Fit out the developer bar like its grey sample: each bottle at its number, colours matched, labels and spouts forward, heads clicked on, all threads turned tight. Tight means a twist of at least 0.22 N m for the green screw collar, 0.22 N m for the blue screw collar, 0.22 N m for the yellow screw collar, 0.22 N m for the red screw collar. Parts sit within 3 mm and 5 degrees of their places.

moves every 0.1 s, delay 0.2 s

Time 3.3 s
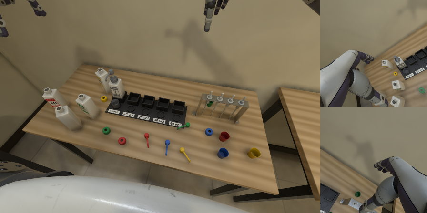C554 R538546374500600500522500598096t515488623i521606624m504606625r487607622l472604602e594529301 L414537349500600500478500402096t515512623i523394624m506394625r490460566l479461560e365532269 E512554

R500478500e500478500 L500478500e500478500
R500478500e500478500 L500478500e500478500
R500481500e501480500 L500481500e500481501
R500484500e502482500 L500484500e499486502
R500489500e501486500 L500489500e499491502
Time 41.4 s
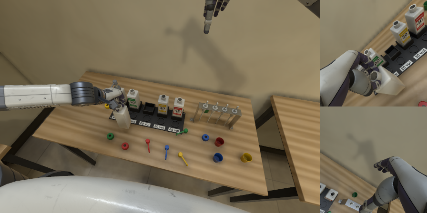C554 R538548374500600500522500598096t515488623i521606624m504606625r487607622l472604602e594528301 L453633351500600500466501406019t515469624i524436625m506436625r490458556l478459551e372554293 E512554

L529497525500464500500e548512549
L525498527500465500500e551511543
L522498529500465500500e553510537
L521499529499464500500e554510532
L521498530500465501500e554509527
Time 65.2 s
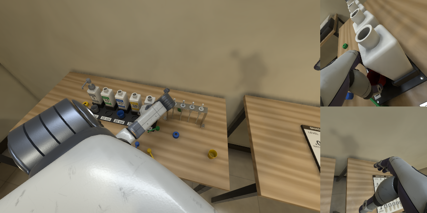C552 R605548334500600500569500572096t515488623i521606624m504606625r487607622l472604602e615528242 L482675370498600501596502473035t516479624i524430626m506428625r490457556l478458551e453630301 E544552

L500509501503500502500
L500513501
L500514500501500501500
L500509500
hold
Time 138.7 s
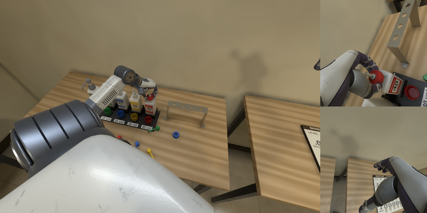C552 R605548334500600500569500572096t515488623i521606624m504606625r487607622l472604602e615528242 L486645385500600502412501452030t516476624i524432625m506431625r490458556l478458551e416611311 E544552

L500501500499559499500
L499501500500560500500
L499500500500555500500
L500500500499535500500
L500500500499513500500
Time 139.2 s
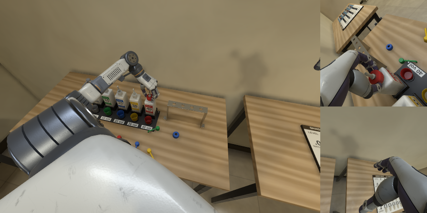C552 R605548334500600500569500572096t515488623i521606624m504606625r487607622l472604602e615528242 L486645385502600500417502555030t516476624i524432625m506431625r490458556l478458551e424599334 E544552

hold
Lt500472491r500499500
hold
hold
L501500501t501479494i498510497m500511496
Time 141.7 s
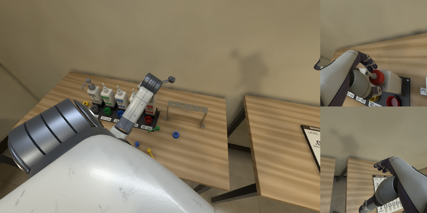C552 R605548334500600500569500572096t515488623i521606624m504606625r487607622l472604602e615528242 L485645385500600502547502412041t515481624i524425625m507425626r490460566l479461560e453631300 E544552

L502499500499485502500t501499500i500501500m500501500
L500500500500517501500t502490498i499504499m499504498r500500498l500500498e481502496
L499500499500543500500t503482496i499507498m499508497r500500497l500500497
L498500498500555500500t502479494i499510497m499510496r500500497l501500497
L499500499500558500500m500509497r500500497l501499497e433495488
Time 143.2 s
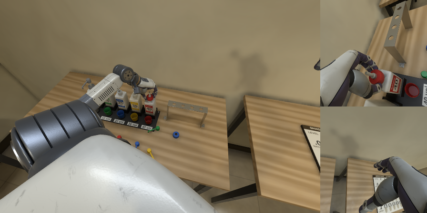C552 R605548334500600500569500572096t515488623i521606624m504606625r487607622l472604602e615528242 L486645385501600501408502462030t515477624i523431625m506432625r490459557l479459552e412606315 E544552

L500500502500559499500r500498499
L500500502500558500500
L500500501500543500500
L500499500500520500500
hold
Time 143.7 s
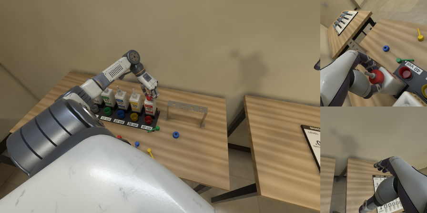C552 R605548334500600500569500572096t515488623i521606624m504606625r487607622l472604602e615528242 L486645385502600499422502563030t515476624i523431625m506432625r490457556l478458551e425597337 E544552

hold
L500500500
L501500501
hold
Lt500485497i499508498m500507498
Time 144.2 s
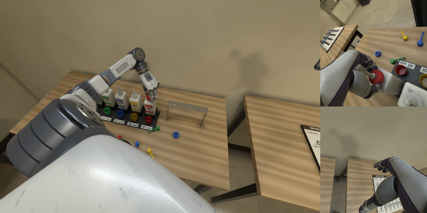C552 R605548334500600500569500572096t515488623i521606624m504606625r487607622l472604602e615528242 L486645386502600498435503576030t515476624i523431625m506432625r490457556l478458551e430596340 E544552

Lt500496499i500502499m500502499
L499500500500499500500t500501500i500499500m500499500
Lt500503500i500497500m500497500
L500500500500494500500t500505500i500495500m500494500
L500500500500473500500t500505500i500495500m500493500r500501502l500502504e481506483
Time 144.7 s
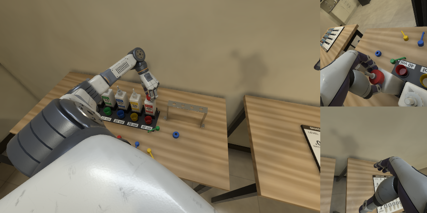C552 R605548334500600500569500572096t515488623i521606624m504606625r487607622l472604602e615528242 L486645386502600498434503575033t515478624i523430625m506431626r490457556l478458551e429596340 E544552

L500500499500452500500t500502500i500497500m500496500r500502506l500501503
L499500498500443500500r500501504l501503504
L498499499500442500500r500503504l501501505e465511458
L500499499500444499500r500502504
L501499499501446499500e485517461
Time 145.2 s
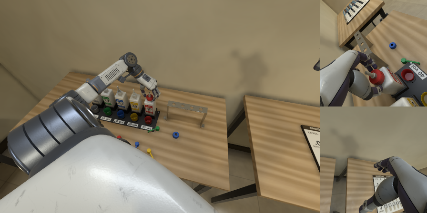C552 R605549334500600500569500572096t515488623i521606624m504606625r487607622l472604602e615529242 L486646385502600499403502526043t514482624i523424625m506424626r490459561l478460555e417599329 E544552

L501500500501447500500
L501500499500447500500r500499501l500500501e512530467
L501500499500446500500r500499501
L501500500501443500500r500499501
L501500501501441501500
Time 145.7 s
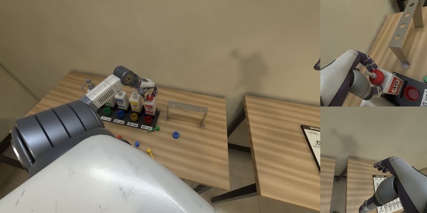C552 R605548334500600500569500572096t515488623i521606624m504606625r487607622l472604602e615528242 L486645385502600501427502432043t514482624i523424625m506424626r490461565l479461559e412609309 E544552

L502500501500441501500r500500501
L503500500500442501500
L502500500500441501500t501498500i500502500m500503500
L502500500499442501500t501495500i500505500m500506500
L502500499499442501500
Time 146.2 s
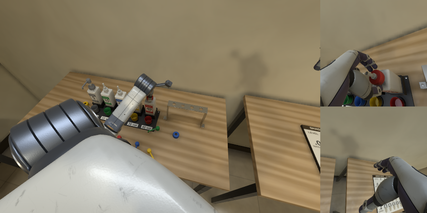C552 R605548334500600500569500572096t515488623i521606624m504606625r487607622l472604602e615528242 L486645385500600502526502403043t514482624i523424625m506424626r490460566l478461560e441628301 E544552

L502500499499459502500t500496500i500505500m500506500
Lt499500500i500505500
L501500500500514501500t501495499i500503499m500503498r500500499l500500499e483501497
L500500499500541500500t503486497i499505498m500505497r500500497l501500497
L498501499499555500500t503477494i499508498m500508497
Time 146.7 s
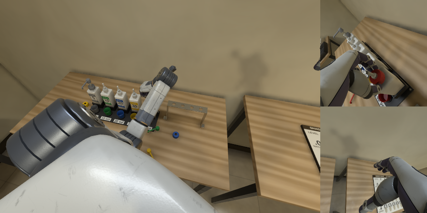C552 R604549334500600500569500572096t515488623i521606624m504606625r487607622l472604602e614528242 L485645385498600501587503451034t514479624i524430626m506431626r490460566l478461560e468629306 E544552

L499500499500559500500t501479495i499509498r500500497l501499497e432494488
L500500500500559499500i499511498m500509498r500500497l501500497
L501500500500559499500t500481495i499512497m500509497r500500497l500500498
L500500500500559499500r500500497l500500498
L500501500500560499500r500500497l500500498
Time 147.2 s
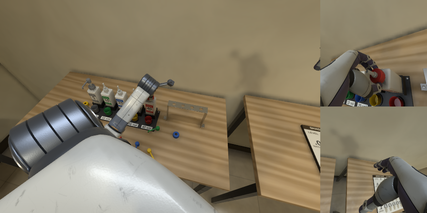C552 R605548334500600500569500572096t515488623i521606624m504606625r487607622l472604602e615528242 L486645385499600502512502401030t517476624i524429625m506432625r490460562l479460556e438627301 E544552

L500500500500557499500
L499500501500554499500t499481495r500499498l500499498e468457531
L499501501500554499500e484464534
L500501501500553499500e501475535
L500500501500554499500r499499499l500499499
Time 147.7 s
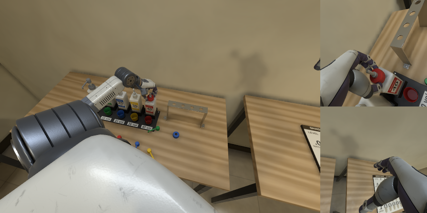C552 R605548334500600500569500572096t515488623i521606624m504606625r487607622l472604602e615528242 L486646385501600501419502441030t516476624i524430625m506433625r491460558l479460553e410606312 E544552

L500501502499556499500
L500501502500558500500
L500500502500559500500t501480495r500498499
L501500501500549500500t501482495i498510498m500507498
L501500500500528500500t501481495i498511498
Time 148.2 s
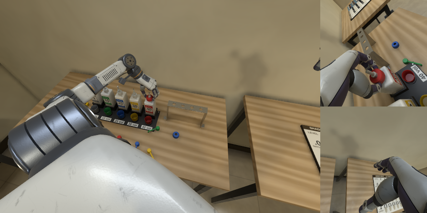C552 R605549334500600500569500572096t515488623i521606624m504606625r487607622l472604602e615529242 L486646386502600499408502539030t515476624i524430625m506433625r490459557l478459551e419596332 E544552

Lt501482495l500499500
L498499499500501500500t500487497i499508498m500505498
L499500500
hold
hold
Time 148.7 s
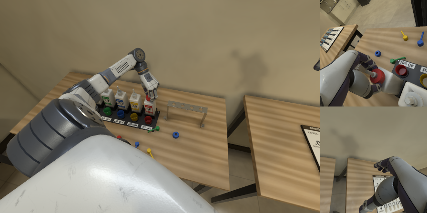C552 R605549334500600500569500572096t515488623i521606624m504606625r487607622l472604602e615529242 L486646386502600498435503576030t515476624i524430625m506432625r490457556l478458551e429595341 E544552

hold
hold
Lt500488498i499507499m500505499
L499500499500499500500t500495499i500503499m500502499
Lt500501500i500499500m500499500
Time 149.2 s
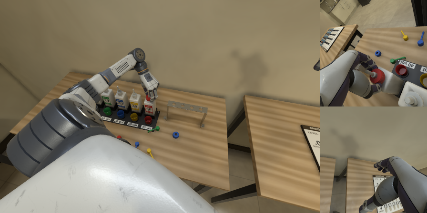C552 R605549334500600500569500572096t515488623i521606624m504606625r487607622l472604602e615529242 L486646386502600498435503576030t515476624i524430625m506432625r490457556l478458551e429595340 E544552

L500500500500495500500t500503500i500497500m500497500
L500500500500475500500t500504500i500495500m500495500
L499500499500454500500e464506471
L498499499500444500500i500499500m500496500
L499499499500442500500t500501500r500501502l500500503
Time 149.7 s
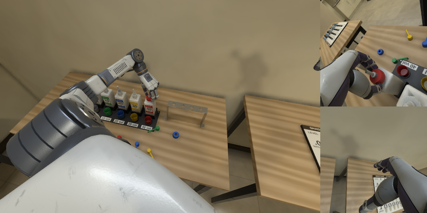C552 R605549334500600500569500572096t515488623i521606624m504606625r487607622l472604602e615529242 L486646385502600498423502564037t515480624i524426625m506429625r490457556l478458551e424595338 E544552

L500499499500444499500t500501500r500502506l501502505e470508462
L501499499501448499500i500499500r500501504l501503506
L502499500501449500500i500499500r500503504l500501503e492518467
L502499500501449500500r500502503l500500502
L501500500500448500500r500501503l500500502e522538470
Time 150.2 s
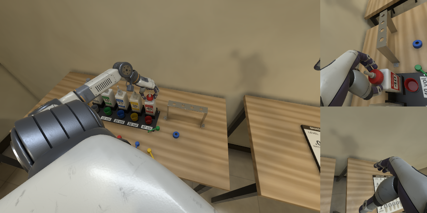C552 R605548334500600500569500572096t515488623i521606624m504606625r487607622l472604602e615528242 L485646385502600500405502468042t515482624i524425625m506425625r490459561l478460556e408598319 E544552

L500500500500445500500r500500502
L501500500501442500500r500500502
L502500500501442501500r500499502
L502500501500441501500l501501501
L502500501499441501500
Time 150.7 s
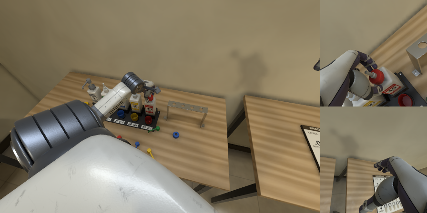C552 R605548334500600500569500572096t515488623i521606624m504606625r487607622l472604602e615529242 L486646385501600502475502403042t515482624i524424625m506425625r490461565l478460559e421618304 E544552

L502500500499441501500t500495500i500505500m501505500
L502500500500441501500
L502500499499453501500m500505500e565501510
L502500499499477501500t500499500i500504500m500505500
L502500499499504501500t501498500i500501500m500501500
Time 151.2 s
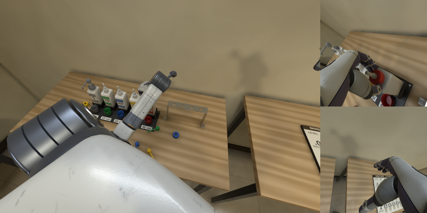C552 R605549334500600500569500572096t515488623i521606624m504606625r487607622l472604602e615529242 L485646386499600503575502434035t515479624i524428625m507428625r490460566l479461560e458629306 E544552

L499501499499533501500t502490498i499504499m500504498r500500498l500499498
L498501499500552500500t502481495i499507498m500506497r500500497
L499500499500558500500t501479494i499509498m499509497r500500497l501500497e433495487
L500500500500559500500t500480495i499511498m500510497r500500497l501500498
L501500500500560500500m500510497r500500497l501500498
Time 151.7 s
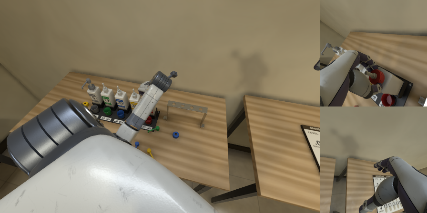C552 R605548334500600500569500572096t515488623i521606624m504606625r487607622l472604602e615528242 L486646385499600502559502419031t516476624i524430625m506431625r490460564l479460558e454630302 E544552

L501500500500560499500r500500497l500500498
L500500500500559499500r500500497l500500498
L499500500500558499500
L499500500499556499500r500499497l500499498
L500501501499554499500e479461534
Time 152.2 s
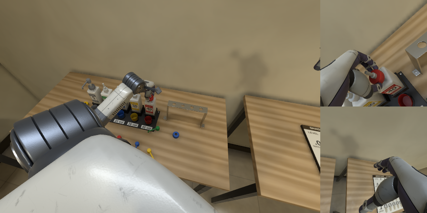C552 R605548334500600500569500572096t515488623i521606624m504606625r487607622l472604602e615528242 L486646385500600502455502411030t516476624i524430625m506431625r490460560l479460555e419617304 E544552

L500501502500553499500
L500500501500553499500t500480494r499499499l500499498e511483535
L500501501499555499500
L500501501499557499500
L499501502500558500500r500499499
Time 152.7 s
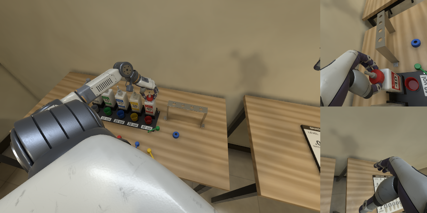C552 R605548334500600500569500572096t515488623i521606624m504606625r487607622l472604602e615528242 L486646385502600501400502491030t515476624i524430625m506431625r490459557l479459552e410599322 E544552

L500500502500555500500
L501500501500534500500
L500500500500513500500
hold
hold
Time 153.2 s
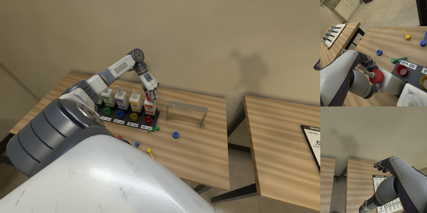C552 R605549334500600500569500572096t515488623i521606624m504606625r487607622l472604602e615528242 L486646385502600498433503574030t515476624i524430625m506431625r490458556l478459551e428595340 E544552

hold
hold
L501500500500499500500t500486497i499507498m500507498r500499500
Lt500496499i500502499m500502499r500499500
L499500500500499500500t500501500i500499500m500499500r500501500
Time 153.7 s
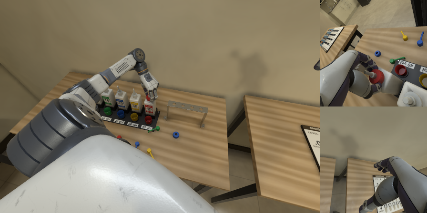C552 R605548334500600500569500572096t515488623i521606624m504606625r487607622l472604602e615528242 L485646386502600498435503576030t515476624i524430625m506431625r490458556l478459551e429595340 E544552

L499500500500495500500t500503500i500497500m500497500r500501500
L500500500500477500500t500504500i500495500m500495500
L500500500500457501500
L499499499500448500500r500500501l500501501
L499499498500445499500m500499500r500502503l501502503
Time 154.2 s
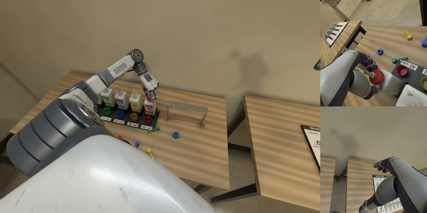C552 R605548334500600500569500572096t515488623i521606624m504606625r487607622l472604602e615528242 L486646386502600498424503565037t515479624i524427625m506427625r490458556l478459551e425595338 E544552

L500499499501446500500t500501500i499500500m500499500r500501506l501502505
L501499499501448500500e482515463
L502499500501449499500r500500503e495527461
L501500500500450499500r500500502l500500502e505531465
L500500500500449500500r500500502
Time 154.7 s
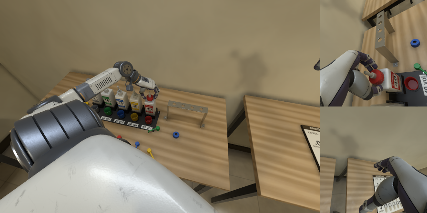C552 R605548334500600500569500572096t515488623i521606624m504606625r487607622l472604602e615528242 L486646385502600500404502473042t515481624i524424625m506424625r490460562l479461555e408598320 E544552

L500500499500447501500r500500502l500500502e533542472
L501499500501446501500r500500502l500500502
L502500501501445501500r500500502
L502500501500445501500
L502500500500445501500
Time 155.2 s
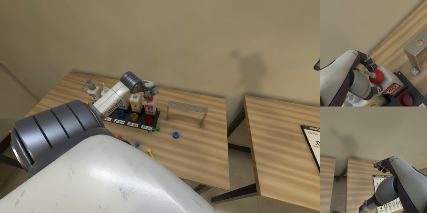C552 R605548334500600500569500572096t515488623i521606624m504606625r487607622l472604602e615529242 L486646385501600502468502405042t515482624i524425625m506424625r490460565l478461558e420618304 E544552

L502500500500445501500e565517508
L502500500500445501500t500499500i500502500m500502500
L501500500499445501500t500496500i500504500m500505500
L502500500499446501500i500504500e576497511
L502500500499462501500t500496500i500504500m500505500e562495503
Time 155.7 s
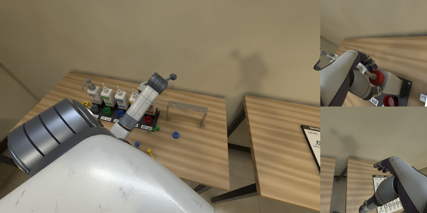C552 R605548334500600500569500572096t515488623i521606624m504606625r487607622l472604602e615528242 L485646386499600503564502423042t515482624i524425625m506425625r490460566l478461559e453629305 E544552

L503500498t500500501i500504500m500505500
L501500499500513501500t501492499m500503499
L499501499500539500500t503478494i499509498m500508497r500500497l501499498
L498501499499552500500t504465487i498514495m499513494
L500500499500555500500t503466488i498516495m499515494r500500497l501500497e440504483
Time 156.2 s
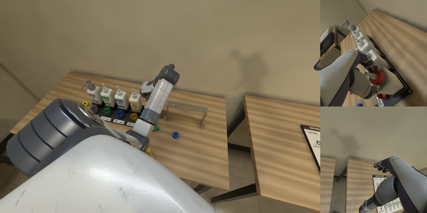C552 R605549334500600500569500572096t515488623i521606624m504606625r487607622l472604602e614528242 L486646385498600501591503459033t515479625i524430625m506431625r490460566l478461559e473629306 E544552

L501500500500555500500t503466487i498519494m499518493r500500497l500500498
L501500500500556500500m500518493l500500498
L500500500500557499500r500500497l500500498e432481500
L499500500500555499500m500517494r500500497l500499498
L499500500500555499500t502467488i497518495m500516494l500499498
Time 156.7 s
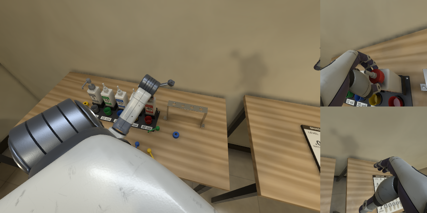C552 R605548334500600500569500572096t515488623i521606624m504606625r487607622l472604602e615528242 L486646385499600502514502401029t516475624i524430625m505432625r490460561l479460555e443629298 E544552

L499500501500556499500t502469488i497517495r500499497l500499498
L500500501499556499500t501470490i498516496m500515495l500499498e461459531
L500500501499556499500t501472490m500514495
L500500502499555498500t501473491i498515496r499499499l500499499e494471538
L499501502499555499500t502474492i498514496m501513495
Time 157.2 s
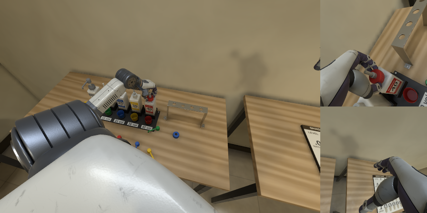C552 R605548334500600500569500572096t515488623i521606624m504606625r487607622l472604602e615528242 L486646385500600501422501437029t515475624i524430625m505432625r490459557l478459552e414611309 E544552

L500500502500556499500t501475492r499498499
L500500501500556499500i498514497m501512496
L500500500500539499500t495474491m500510496
L499500500500517500500t492473491i499516496m500508497
Lt489473491
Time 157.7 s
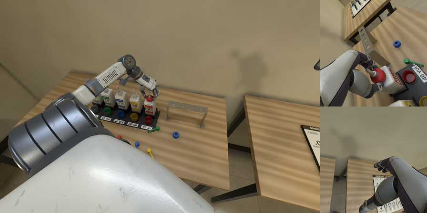C552 R605548334500600500569500572096t515488623i521606624m504606625r487607622l472604602e615528242 L486646386502600499406502534029t522476624i523430625m506435624r490457556l478458551e419598330 E544552

Lt488473491i500518495
L499500499t487473490
hold
Lt488478493i500515496m501506498
Lt495491498i500506499m500503499
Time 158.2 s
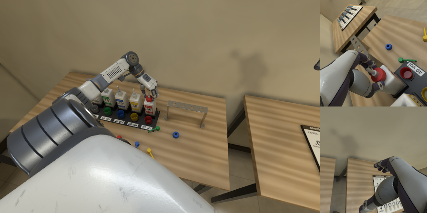C552 R605548334500600500569500572096t515488623i521606624m504606625r487607622l472604602e615528242 L486646386503600499412503547028t523475624i522429626m506435624r490457556l478458551e422598333 E544552

Lt501501500i500499500m500499500
Lt501503500i500497500m500497500
Lt500504500i500496500m500495500
Lt496508500i500492500m500489500r500502504l501502502
Lt494507500i501495500m500490501r500501503l500501503
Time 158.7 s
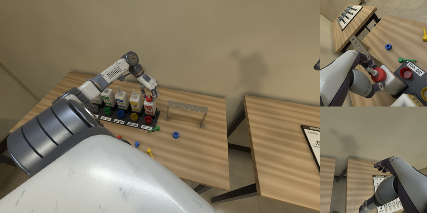C552 R605548334500600500569500572096t515488623i521606624m504606625r487607622l472604602e615528242 L485646386502600499412503547032t524477624i522427626m506434624r490457556l478458551e421598333 E544552

Lt494504500i501499500r500502507l501502505
L500499500t496501501l500501504
L500491500t497500500r500500504
L500480500r500500502l500500502
L500472499r500500502
